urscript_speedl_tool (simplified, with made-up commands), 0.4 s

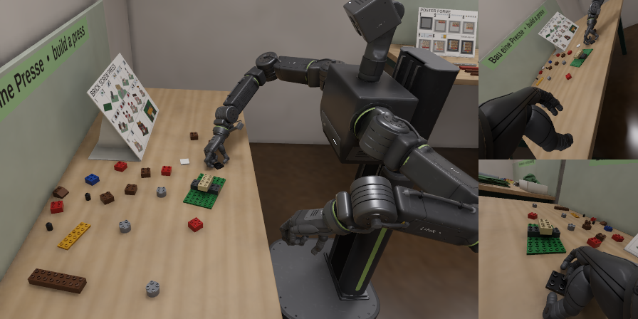R -20 735 1032, 28 88 -38, -77 -3 -64, 28, tips 13 11 90, 13 67 91, 5 36 63, -8 34 56, -18 33 50. L 174 535 489, 0 100 0, 86 0 -51, 40, tips 12 -13 104, 20 -65 105, 6 -65 105, -9 -34 56, -18 -33 50. Base. Camera 737, 4 56 83, 100 -8 0

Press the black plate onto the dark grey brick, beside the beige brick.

right: speedl(in_tool([-0.005, 0.002, 0.008, 0.00, -0.01, -0.03]), a=5)
right: rq_move(186)
right: set_thumb([0.000, 0.015, -0.001])
right: set_index([0.000, -0.013, 0.000])
right: set_middle([0.000, 0.000, 0.000])
right: set_ring([0.000, 0.000, 0.000])
right: set_little([0.000, 0.000, 0.000])
left: speedl(in_tool([0.000, 0.000, 0.000, 0.00, 0.00, 0.00]), a=5)
left: rq_move(129)
left: set_thumb([0.000, 0.000, 0.000])
left: set_index([0.000, 0.000, 0.000])
left: set_middle([0.000, 0.000, 0.000])
left: set_ring([0.000, 0.000, 0.000])
left: set_little([0.000, 0.000, 0.000])
set_base([0.000, 0.000, 0.000])
